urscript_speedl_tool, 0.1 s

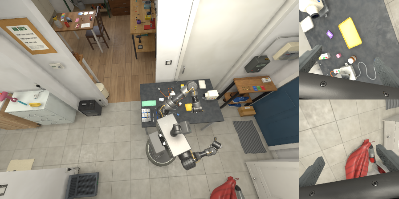R 743 1651 153, 32 94 -6, 95 -32 6, 110. L 508 1420 587, 29 88 39, -52 48 -71, 110. Base. Camera 1779, -3 89 45, 100 3 0

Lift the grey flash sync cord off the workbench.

speedl(in_tool([0.000, 0.000, 0.000, 0.00, 0.00, 0.00]), a=5) # right
rq_move(0) # right
speedl(in_tool([-0.009, 0.000, -0.001, 0.00, 0.00, 0.00]), a=5) # left
rq_move(0) # left
set_base([0.304, 0.004, 0.25])
